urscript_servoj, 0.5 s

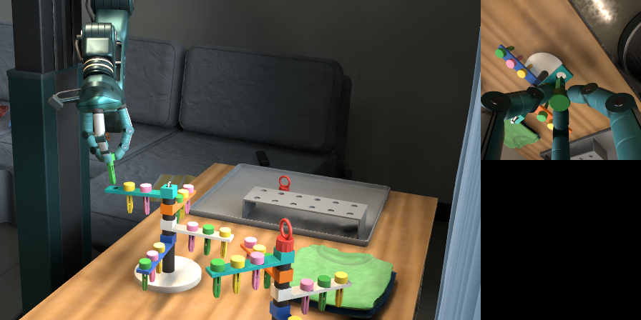R joints 66 38 110 2 -100 -169, 311 -453 252, 19 -7 -98, -30 94 -13, 18, tips 0 -19 152, 14 8 152, -14 8 152. Torso joints 618. Base. Camera 965 -1640 702, -28 90 -32, 95 31 5
servoj([1.1468, 0.6621, 1.9276, 0.0345, -1.7497, -2.9563])
rq_move(225)
set_thumb([0.000, -0.019, 0.152])
set_index([0.014, 0.008, 0.152])
set_middle([-0.014, 0.008, 0.152])
set_torso([0.618])
set_base([0.000, 0.000, 0.0000])

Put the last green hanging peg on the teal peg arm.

servoj([1.1302, 0.5739, 1.8756, 0.0219, -1.6040, -2.9505])
rq_move(250)
set_thumb([0.000, -0.010, 0.148])
set_index([0.003, 0.002, 0.146])
set_middle([-0.003, 0.001, 0.146])
set_base([0.000, 0.000, 0.0005])
